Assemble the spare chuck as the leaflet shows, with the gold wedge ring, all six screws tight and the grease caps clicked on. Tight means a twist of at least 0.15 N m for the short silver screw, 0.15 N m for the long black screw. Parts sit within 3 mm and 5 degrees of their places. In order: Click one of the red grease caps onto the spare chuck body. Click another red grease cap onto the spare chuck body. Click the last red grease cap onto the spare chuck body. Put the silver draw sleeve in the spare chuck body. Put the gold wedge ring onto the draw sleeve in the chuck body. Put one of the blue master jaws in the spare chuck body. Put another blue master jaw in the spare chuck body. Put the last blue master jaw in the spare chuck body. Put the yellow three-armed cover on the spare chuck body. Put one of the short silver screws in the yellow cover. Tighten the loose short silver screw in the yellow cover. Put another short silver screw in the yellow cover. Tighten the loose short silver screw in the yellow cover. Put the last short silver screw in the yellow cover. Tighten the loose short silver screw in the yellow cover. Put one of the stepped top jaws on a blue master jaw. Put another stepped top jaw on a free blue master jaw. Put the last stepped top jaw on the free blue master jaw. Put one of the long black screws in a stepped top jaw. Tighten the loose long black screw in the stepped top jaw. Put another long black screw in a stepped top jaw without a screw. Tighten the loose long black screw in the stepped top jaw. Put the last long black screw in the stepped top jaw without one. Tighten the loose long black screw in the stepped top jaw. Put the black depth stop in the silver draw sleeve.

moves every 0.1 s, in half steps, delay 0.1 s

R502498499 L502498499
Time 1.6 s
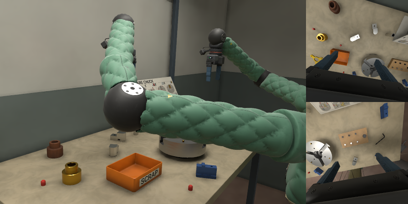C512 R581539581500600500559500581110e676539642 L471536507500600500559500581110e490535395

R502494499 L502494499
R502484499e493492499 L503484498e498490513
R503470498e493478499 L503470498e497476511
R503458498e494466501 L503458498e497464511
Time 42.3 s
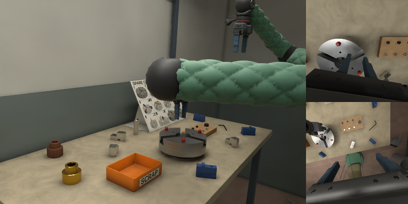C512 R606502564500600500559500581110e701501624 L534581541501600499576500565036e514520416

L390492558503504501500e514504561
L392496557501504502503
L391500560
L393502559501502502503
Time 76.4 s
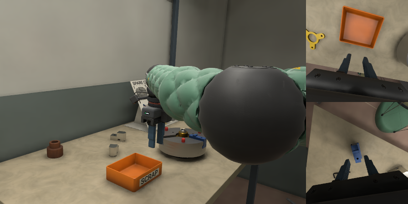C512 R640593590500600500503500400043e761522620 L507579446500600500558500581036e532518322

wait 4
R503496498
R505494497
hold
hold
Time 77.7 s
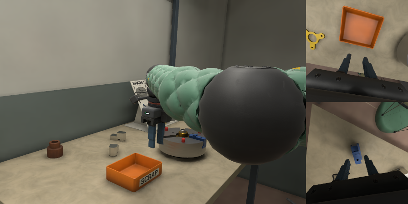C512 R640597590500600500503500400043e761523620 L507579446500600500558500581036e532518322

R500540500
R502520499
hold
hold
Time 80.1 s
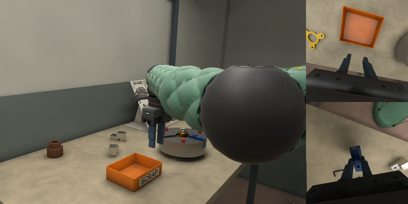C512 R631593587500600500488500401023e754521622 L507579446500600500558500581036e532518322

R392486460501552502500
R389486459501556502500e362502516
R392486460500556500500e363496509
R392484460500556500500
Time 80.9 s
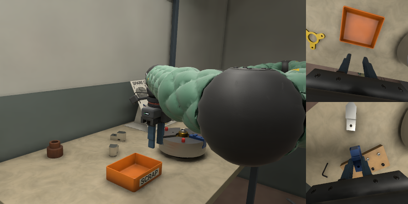C512 R584590571500600500419500442023e701523625 L507579446500600500558500581036e532518322

R393492462500556500500e375506470
R391494463500556500500e379510465
R394496464501554502500e386508461
R402498466501552502500
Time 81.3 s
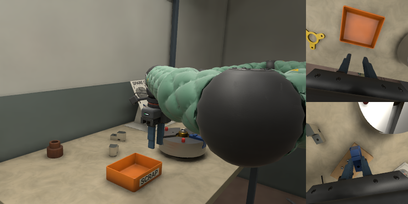C512 R559589562501600500402501480023e676523619 L507579446500600500558500581036e532518322

R417504471501544502500
R443508482499530503500
R469510490498518501500
R493504499500508500500
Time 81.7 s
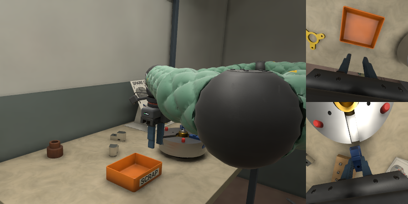C512 R543592556500600500400500508023e658525612 L507579446500600500558500581036e532518322

R501496502
hold
hold
hold
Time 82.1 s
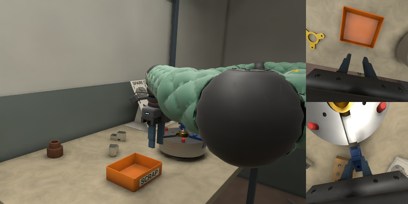C512 R543593556500600500401500510023e656526611 L507579446500600500558500581036e532518322

hold
hold
R505494501
hold
hold
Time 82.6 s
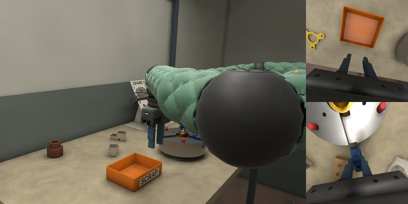C512 R543593556500600500401500510023e657526611 L507579446500600500558500581036e532518322

hold
R501492493
R498494485
R500494479
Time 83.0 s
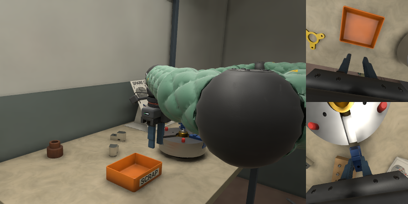C512 R543593556500600500401500510023e656526611 L507579446500600500558500581036e532518322

R502494478
R501492477
R499492470498502501500
R499492457
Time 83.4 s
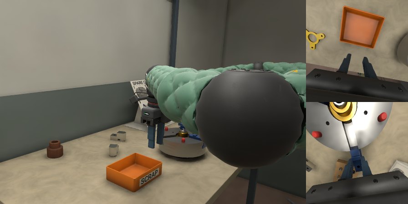C512 R542593551500600501401500510023e654526610 L507579446500600500558500581036e532518322

R497492446
R496492445
R497492451
R498492464
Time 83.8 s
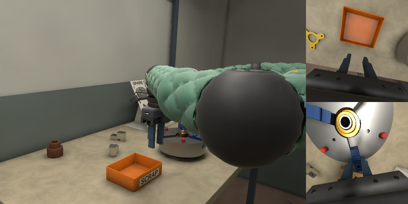C512 R541593541500600500401500511023e649527607 L507579446500600500558500581036e532518322

R501492481
hold
hold
hold
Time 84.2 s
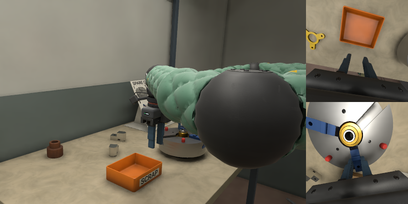C512 R540593536500600500401500511023e646527605 L507579446500600500558500581036e532518322

R502496499501500502515
R502496499501500502513
hold
hold
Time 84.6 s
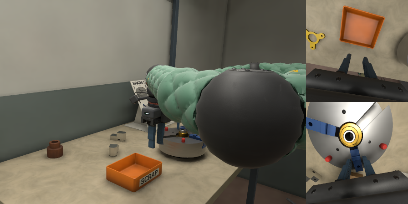C512 R540593536499600500401499511037e646527605 L507579446500600500558500581036e532518322

hold
hold
hold
hold
R504482500
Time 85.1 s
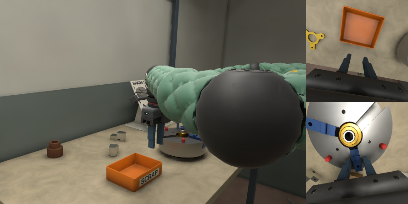C512 R540593536499600500401499511036e646527605 L507579446500600500558500581036e532518322

R504466502500498500500e490484494
R505460509500490500500
R511466519500478500500
R520474544500454500500
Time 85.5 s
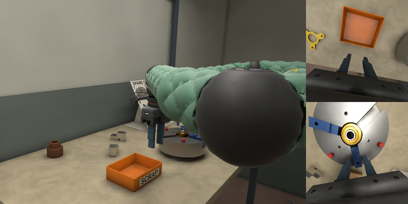C512 R540588536499600500400499508036e647523606 L507579446500600500558500581036e532518322

R527480568500432500504
R531486579499418498500
R533490582499412498500
R534492584500410500500
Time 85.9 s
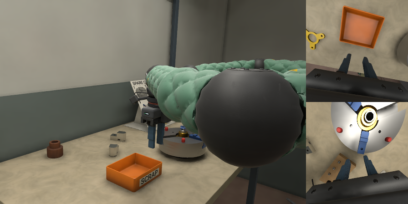C512 R545584549500600500407500462040e656521611 L507579446500600500558500581036e532518322

R535494586501408502500e550500522
R534496584500408500500e549498521
R533498587500406500500e545498518
R533500587500406500500
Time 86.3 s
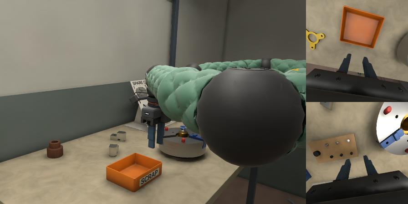C512 R552583568500600500452500412040e669520617 L507579446500600500558500581036e532518322

R534498589500406500500
R536500588500406500500
R535500586500406500500
R535500586500408500500e535500510
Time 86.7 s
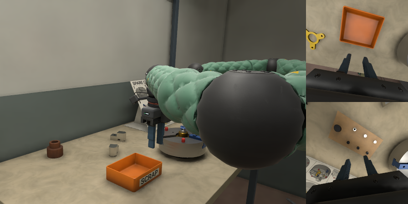C512 R559583587500600500520500402040e681520621 L507579446500600500558500581036e532519322

R535500586500408500500
R533502587501406502500
R535504586501406502504
R535504586500406500500
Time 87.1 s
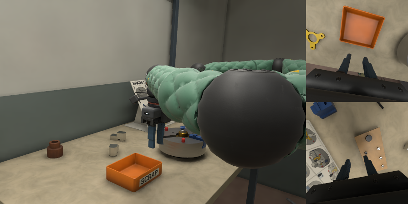C512 R565584605500600500578500438040e691520624 L507579446500600500558500581036e532519322

R533504587500408500500e518500504
R533506587500408500500
R534504584501410502500
R534510580500412500500
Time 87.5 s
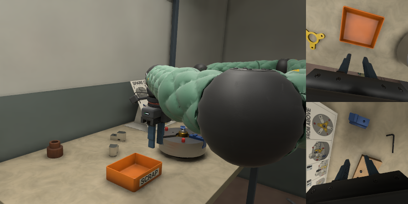C512 R572586624500600500600500502044e699520625 L507579446500600500558500581036e532518322

R532510581500410500500
R530514577501416502503
R531520574503422501500
R523522553502442499500e490508499
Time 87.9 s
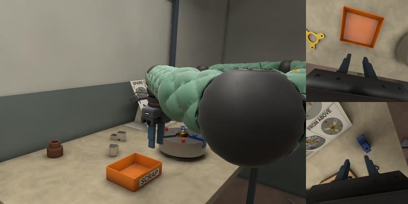C512 R578589642500600499578501563045e705522626 L507579446500600500558500581036e532519322

R512520530500466500496
R504512511501484502500
hold
R502496499
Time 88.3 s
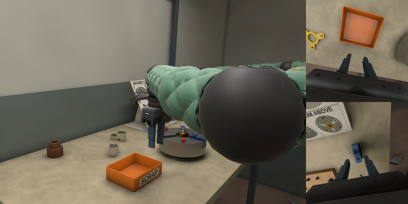C512 R581594650500600500556501583043e706524626 L507579446500600500558500581036e532518322

hold
hold
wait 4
R501496497
hold
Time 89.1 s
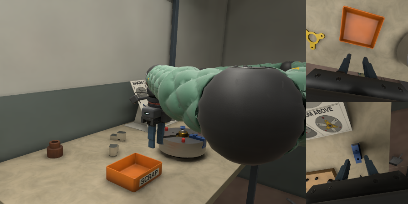C512 R581593650499600500556500583043e706524626 L507579446500600500558500581036e532518322

hold
hold
R503514501
R503530501499500498500
R504546500
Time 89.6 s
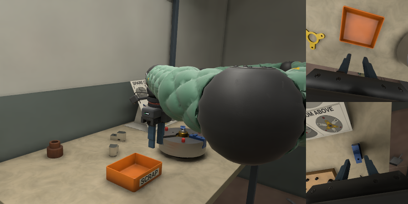C512 R581595650499600500556500583043e706524626 L507579446500600500558500581036e532518322

R503550498
R503540498
R502518499
R503506498
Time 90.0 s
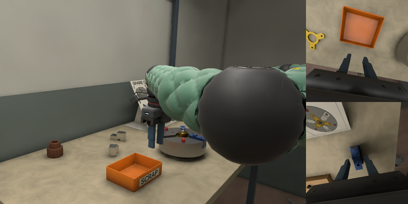C512 R581604650500600500556500583043e705528625 L507579446500600500558500581036e532518322

hold
hold
R502498499500502500460
R502498499500502500460
